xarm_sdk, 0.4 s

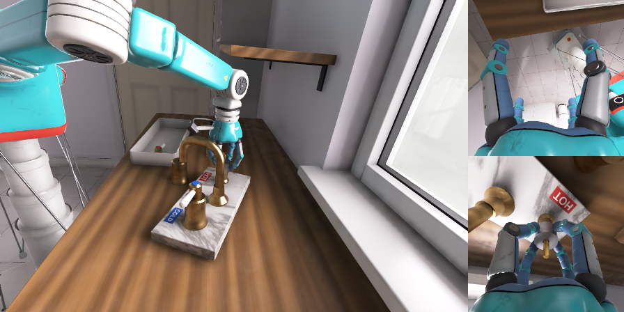R 414 -554 85, 0 0 -100, 92 40 0, 32, tips 0 -23 123, 23 0 124, 0 23 124, -23 0 124. L 412 74 299, 0 0 -100, 0 -100 0, 126, tips 0 73 123, 73 0 123, 0 -73 123, -73 0 123. Base. Camera 46 -966 379, 63 64 -44, 74 -67 9
right.set_servo_cartesian([414.0, -553.9, 84.9, 179.9, 0.2, 113.6])
right.set_gripper_position(217)
right.move_thumb(0.0, -22.6, 123.4)
right.move_index(22.8, 0.0, 123.9)
right.move_middle(0.0, 23.0, 123.9)
right.move_ring(-22.9, 0.0, 123.9)
left.set_servo_cartesian([412.3, 74.2, 298.5, -180.0, 0.1, 0.0])
left.set_gripper_position(850)
left.move_thumb(0.0, 72.7, 123.1)
left.move_index(72.8, 0.0, 123.1)
left.move_middle(0.0, -72.8, 123.1)
left.move_ring(-72.8, 0.0, 123.1)
base.move(0.0, 0.0, 0.0)

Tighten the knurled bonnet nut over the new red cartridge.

right.set_servo_cartesian([413.8, -554.1, 83.1, 180.0, 0.2, 105.2])
right.set_gripper_position(94)
right.move_thumb(0.0, 1.6, 107.6)
right.move_index(-12.9, 0.0, 97.9)
right.move_middle(0.0, -12.5, 98.0)
right.move_ring(12.5, 0.0, 98.0)
left.set_servo_cartesian([412.2, 74.1, 298.5, -180.0, 0.0, 0.0])
base.move(-0.1, 0.0, 0.0)
